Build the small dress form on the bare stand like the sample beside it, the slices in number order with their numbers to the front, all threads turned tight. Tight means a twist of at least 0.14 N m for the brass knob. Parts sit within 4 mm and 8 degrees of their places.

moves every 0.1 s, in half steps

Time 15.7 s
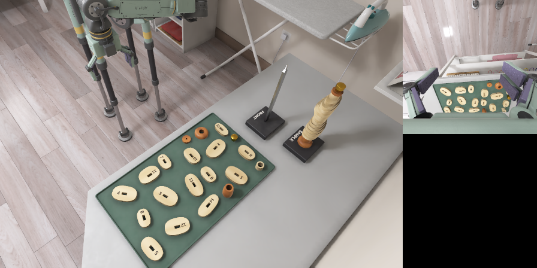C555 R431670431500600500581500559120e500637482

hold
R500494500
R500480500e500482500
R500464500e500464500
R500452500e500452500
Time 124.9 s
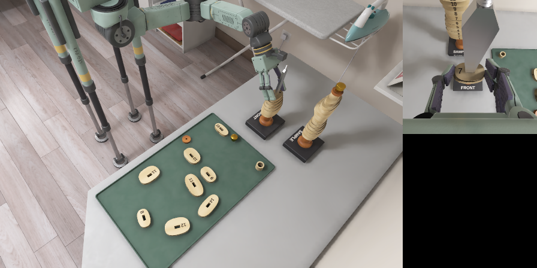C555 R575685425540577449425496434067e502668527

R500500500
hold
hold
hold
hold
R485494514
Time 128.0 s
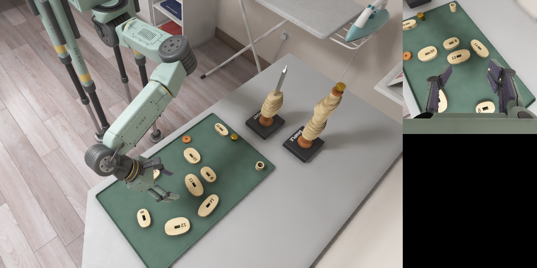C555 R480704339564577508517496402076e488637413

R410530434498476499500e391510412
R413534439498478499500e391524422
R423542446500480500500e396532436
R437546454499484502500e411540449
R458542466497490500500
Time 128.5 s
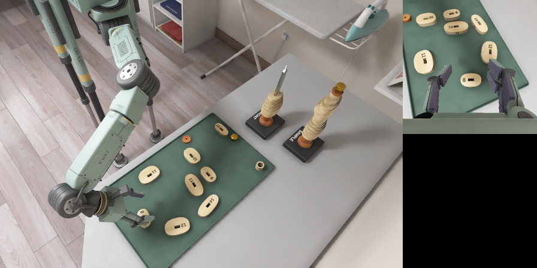C555 R460713325561576520535496406076e461644394

R476538482497494500500
R492524494
R497514498500500500500
hold
hold
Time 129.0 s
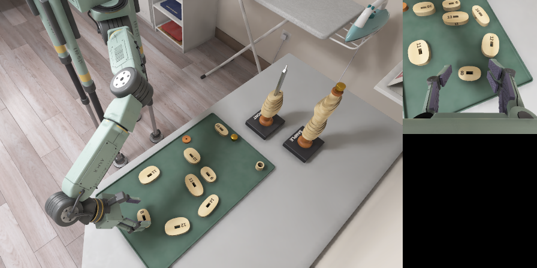C555 R458718324561576520536496407076e456649391

hold
R503514500
R503528500
R503538500
R501538498
R501530498
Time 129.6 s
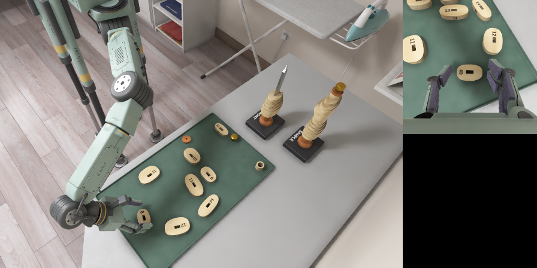C555 R459724323561576520537496407076e455652391

R500522500
R500512500
hold
R500504500
R500502500499502502477
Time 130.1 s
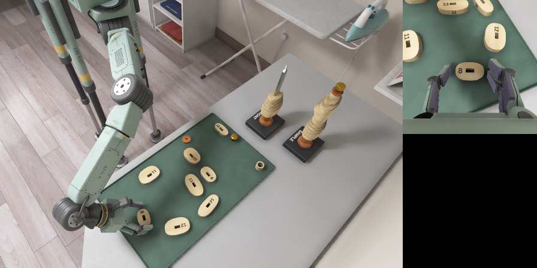C555 R459728323561576520536495407076e455654390

hold
R500498500500500500500
hold
hold
hold
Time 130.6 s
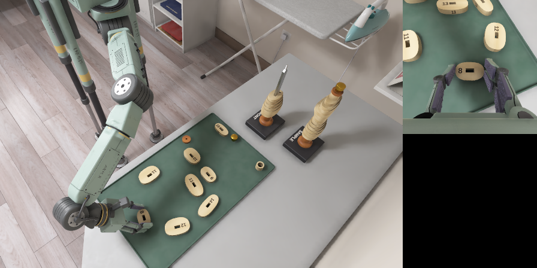C555 R458728323561577520536495407061e455654391

hold
R500500500500500500492
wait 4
R502480501
R504456505500502500500
R515430513500504500500
R527416525500508500500
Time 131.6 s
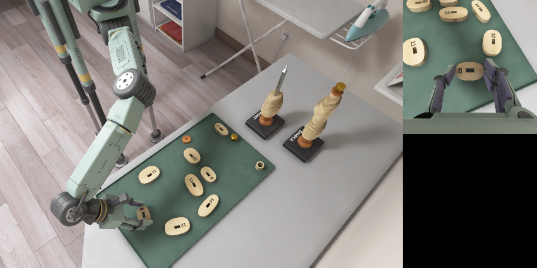C555 R460720325562577519534495406061e459649392

R543410536500512500500
R551412545502514501500
R561414552503516500500
R566420556503518500500
R570426559501520498500
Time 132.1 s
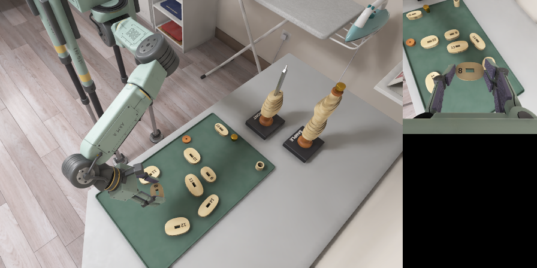C555 R473698336564576510521495402061e477629407

R570432559500520500500
R574436565502520501500e575460597
R576438566502522501500e581486599
R577440567502522501500e580500607
R577442564501522498500e572508608
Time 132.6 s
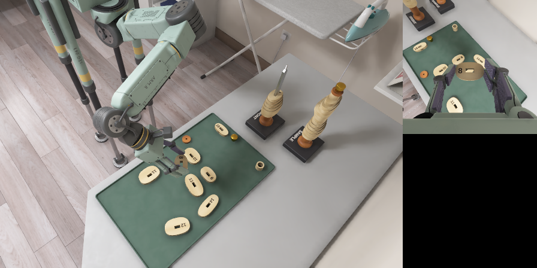C555 R492681352564577497501495400061e496619432

R577442567501522498500e560502614
R577442567501524498500e553508616
R577444567500526500500e545514620
R582446568500526500500e536514626
R582446568500526500500e522506628
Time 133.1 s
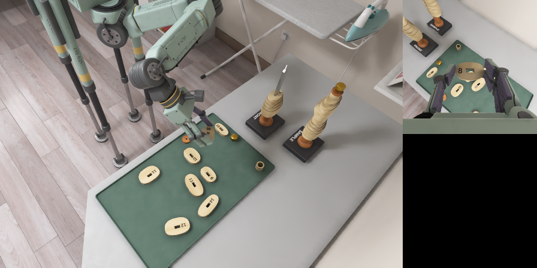C555 R512666370562577483479495402061e509622463

R579446568501528498500e512508626
R579450568501530498500
R581454569500530500500
R582454571500532500500
R582456571500534500500
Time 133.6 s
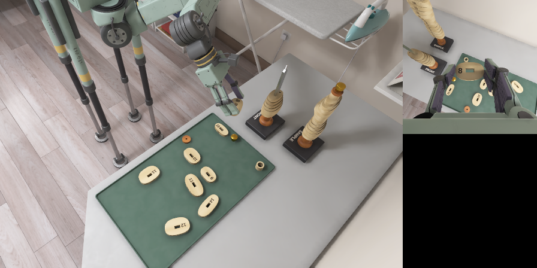C555 R532653387555577467454495411061e510627495

R582460571500534500500
R584466575500532500500
R583472573501528498500e484532565
R583478573501524498500e484524553
R587482574501522498500
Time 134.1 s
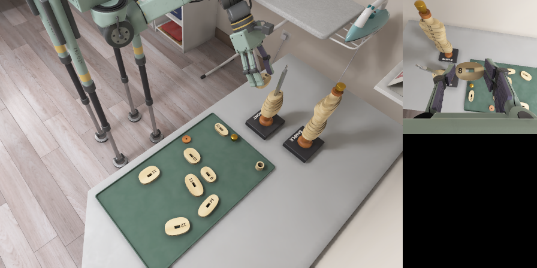C555 R553645406545577454432495427061e507636514

R584490575500518500500
R579496568500512500500
R568502560501506498500
R553504546501504498500
R536504532
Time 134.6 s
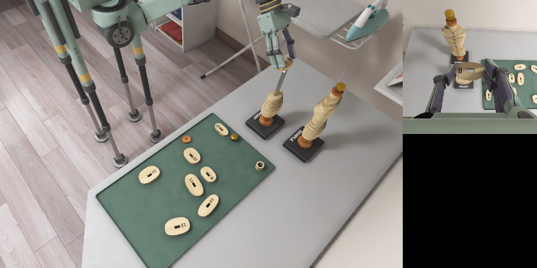C555 R572644422539577449425495434061e506642519

R523502519
R510502510
hold
R500500500
hold
hold
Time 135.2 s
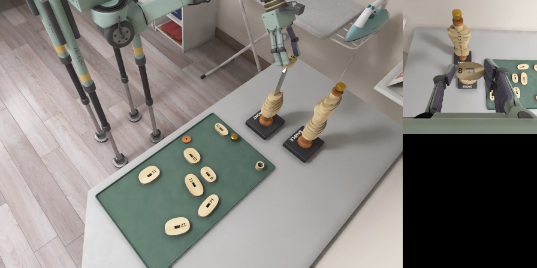C555 R575644425540577449425495434061e506643520

R500506500
R500510500
R500518500
R500524500
R500532500
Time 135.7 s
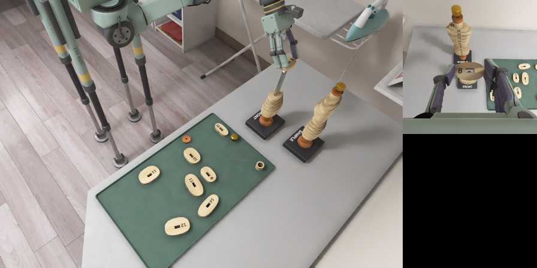C555 R575648425540577449425495434061e505645521

R500536500
R500538500
R500542500
R500550500
R500566500
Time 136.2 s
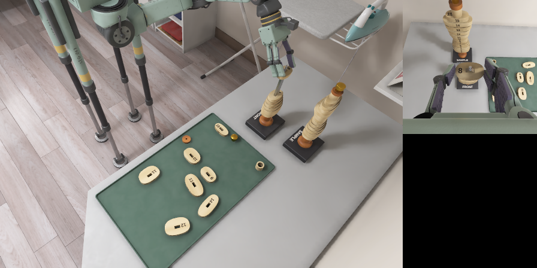C555 R575658425540577449425496434061e505651523

R500584500
R500594500
R500584500
R500568500
R500544500
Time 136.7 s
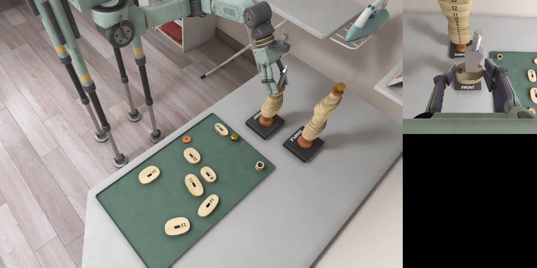C555 R575679425540577449425495434061e503663527

R500524500
R500512500
R500508500500500500514
hold
hold
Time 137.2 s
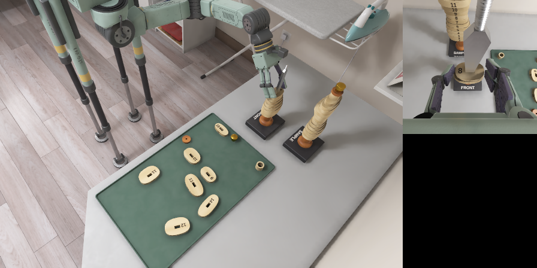C555 R575682425540576449425495434069e503665527

hold
hold
hold
R484494515
R463488530500504500500
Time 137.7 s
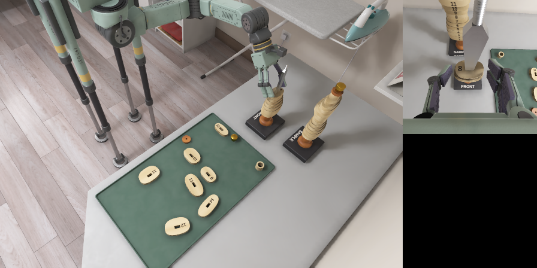C555 R573681427540576449425496434075e502665528

R434486539500514500500
R414492529500526500500
R404506492500542500500
R404522449500558500506e502538491
R417536414502566501500e529540457
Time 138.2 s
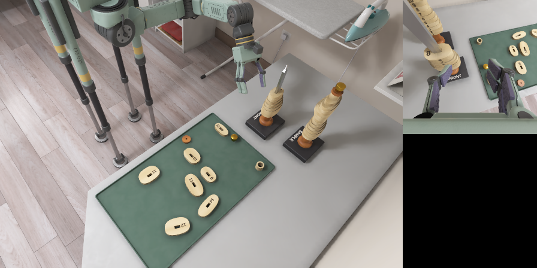C555 R551683425521576439407496463076e495670536

R426544395500568503500
R435544393500566503500
R438544392500566500500
R440542396500562500500
R438544395500562500500
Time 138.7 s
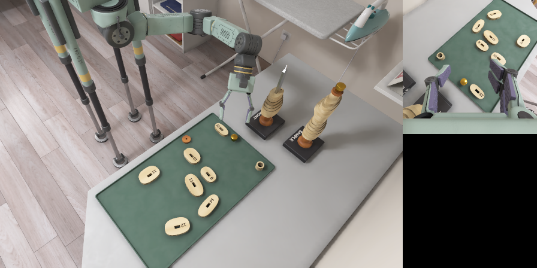C555 R535694398484577438402495520081e507677516

R438544392500564500500
R440544396500564500500
R440548399500562500500
R441552402500560500500
R450558416498550499500
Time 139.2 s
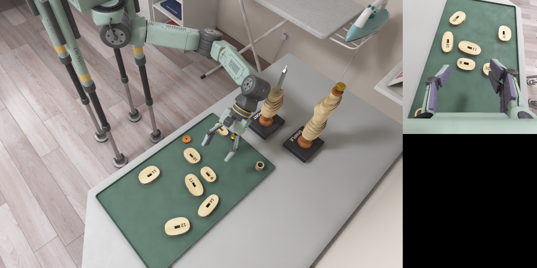C555 R519706372453577456427495569081e516679484

R460560433498540499500
R477554461498524499500
R488544479500514500500
R498528493
R500514497
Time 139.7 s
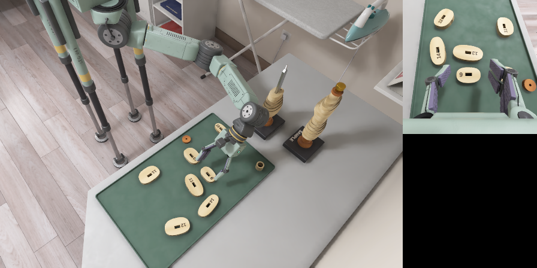C555 R515717364446576464440495580081e515683469

R500506500
hold
hold
hold
R503512500
R503526500
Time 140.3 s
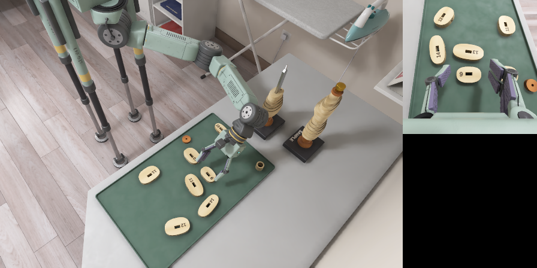C555 R515719364447576464440495580081e515683470

R503538500500498500500
R500538500
R500530500
R500520500
R500512500
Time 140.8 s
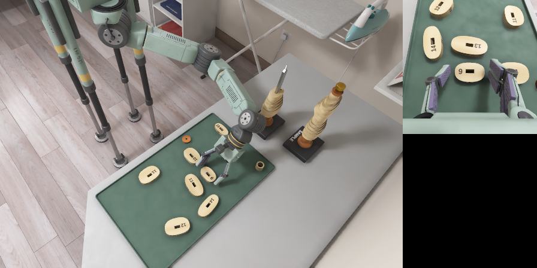C555 R515727364447576463439495579081e513687470

R500508500
hold
hold
R500500500500500500477
hold
hold
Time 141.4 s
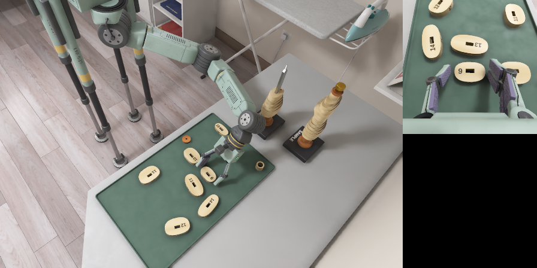C555 R515728364447576463439495579076e513688470

hold
hold
hold
hold
hold
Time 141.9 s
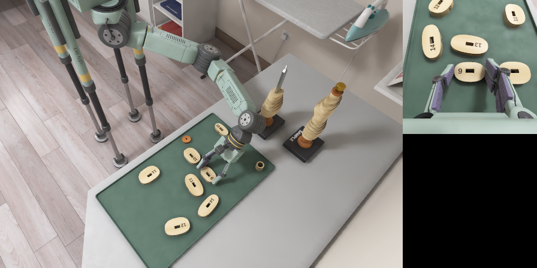C555 R515728364447576463439495579065e513688470

R502478501500500500490
R502452504500498500500
R509422512500492500500
R517404517500486500500
R530392527500478500500
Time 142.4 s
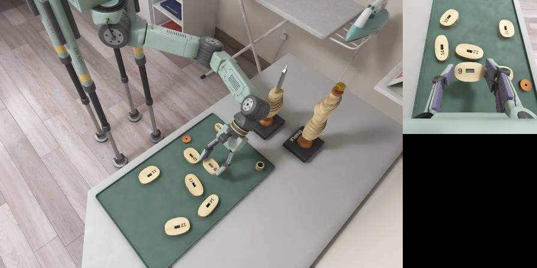C555 R518711367450577460433496575065e515682473

R537388537499470502500
R544392545499464502500
R550396550500462500500
R554400555500458500500
R557406557499454502500
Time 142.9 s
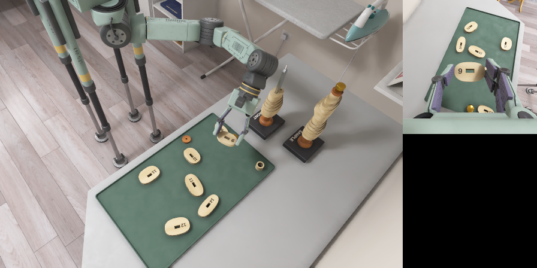C555 R530684379466577445412496548065e517669489

R562404561499450502500
R562404561500446500500
R559406561500442500500
R560406560500436500500e482440559
R556416556500434500500
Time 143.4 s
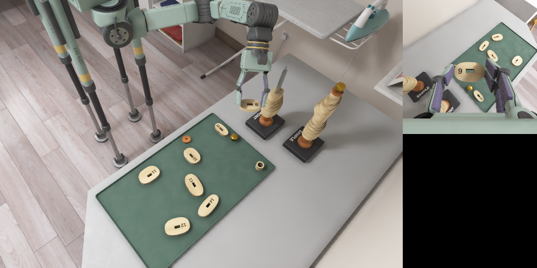C555 R546660395498576435400495498065e513655506

R550424550500432500500
R549434548500432500500
R552442551500434500500
R564456565500442500500
R575468580500450500500
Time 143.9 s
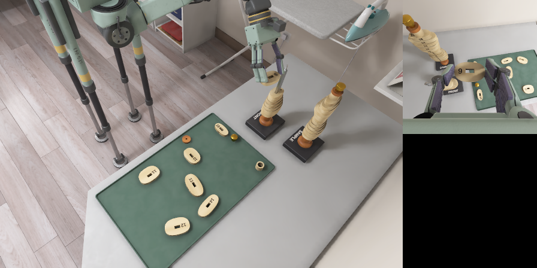C555 R560645409532576444417495445065e507639516

R578482583500464500500
R568496573500480500500
R553504556501490498500
R538506540
R521502523
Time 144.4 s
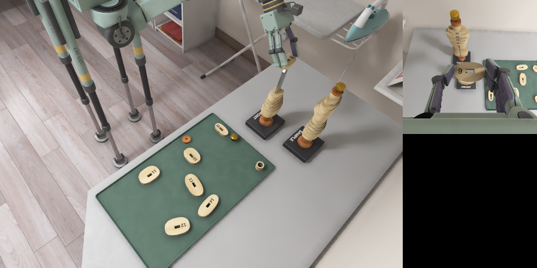C555 R574644424540576449425495434065e503638522

R510502510
hold
hold
R500500500
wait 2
R500506500
R501512498
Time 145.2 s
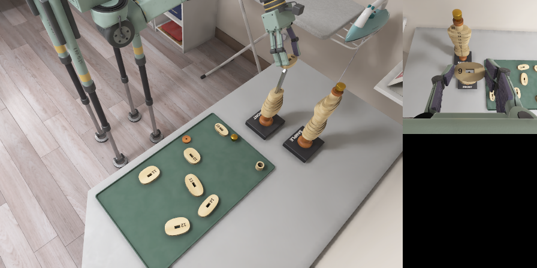C555 R575645425540576449425496434065e503638522

R501520498
R500524500
R499530502
R500536500
R500538500
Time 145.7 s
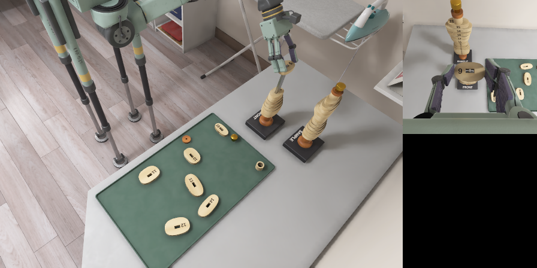C555 R575652425540576449425496434065e503642524

R500542500
R500550500
R500564500
R500582500
R500592500
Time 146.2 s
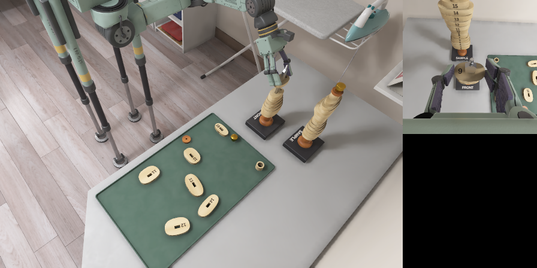C555 R575669425540576449425496434065e503650526

R500576500
R499550502
R499526502
R500514500
hold
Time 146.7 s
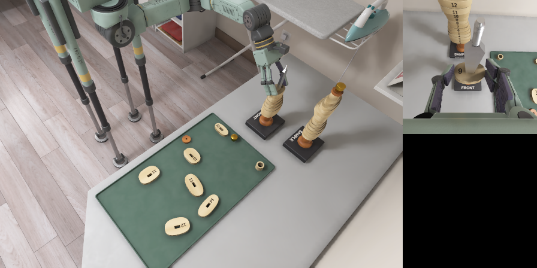C555 R575679425540576449425496434065e502657528

R500502500500500500513
hold
hold
hold
hold
hold
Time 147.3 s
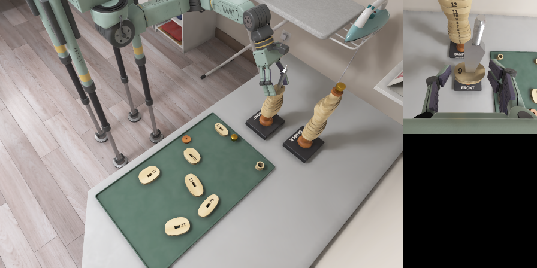C555 R575679425540576449425496434078e502657528

R484494515
R465490531500504500500
R438486544500510500500
R416490540500520500500e454522553
R397504516500538500500e461538543
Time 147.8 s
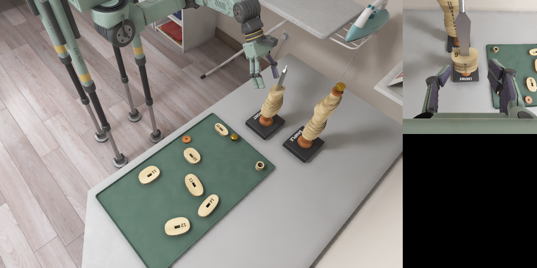C555 R564677432537576447421496439078e495659537

R386522483502554501508e479548519
R394540449500562503500e504550491
R403546426500568503500
R410552416502570501500
R415548417500568500500
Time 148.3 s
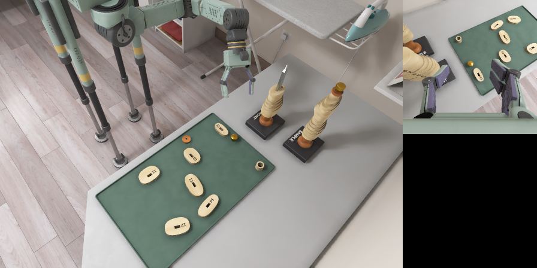C555 R538685420505577436401496487086e496670535

R411550415500568500500
R416548418499564502500
R413550416502566501500
R413552419500566500500
R415554420500566500500
